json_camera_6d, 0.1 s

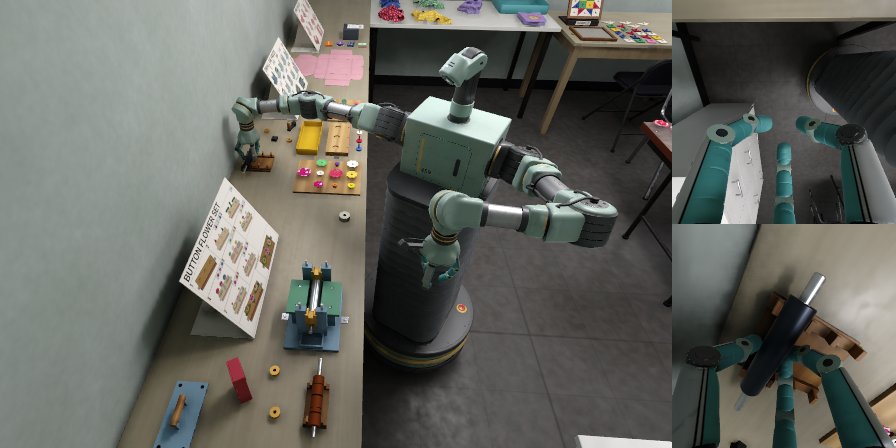R -370 -294 1752, 0 71 70, 100 5 -5, 21, tips 0 -37 147, 8 6 148, -7 6 148. L 252 137 1031, 0 71 70, -44 -63 64, 32, tips 0 24 146, 21 -12 146, -21 -12 147. Base. Camera 1056, 0 -71 -70
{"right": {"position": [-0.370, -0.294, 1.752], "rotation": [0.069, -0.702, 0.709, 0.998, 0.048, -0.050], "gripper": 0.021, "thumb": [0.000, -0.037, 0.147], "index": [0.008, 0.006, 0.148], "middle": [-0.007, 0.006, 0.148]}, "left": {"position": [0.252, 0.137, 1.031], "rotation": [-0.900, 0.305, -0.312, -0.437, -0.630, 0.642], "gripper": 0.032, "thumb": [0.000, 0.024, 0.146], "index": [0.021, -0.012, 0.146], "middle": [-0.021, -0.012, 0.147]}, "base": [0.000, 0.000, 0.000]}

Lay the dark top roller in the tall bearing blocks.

{"right": {"position": [-0.371, -0.294, 1.752], "rotation": [0.069, -0.702, 0.709, 0.998, 0.048, -0.050], "gripper": 0.023, "thumb": [0.000, -0.006, 0.134], "index": [-0.023, -0.013, 0.119], "middle": [0.025, -0.014, 0.117]}, "left": {"position": [0.252, 0.137, 1.031], "rotation": [-0.900, 0.305, -0.312, -0.437, -0.630, 0.642], "gripper": 0.032, "thumb": [0.000, 0.025, 0.146], "index": [0.021, -0.012, 0.146], "middle": [-0.020, -0.011, 0.146]}, "base": [0.000, 0.000, 0.000]}
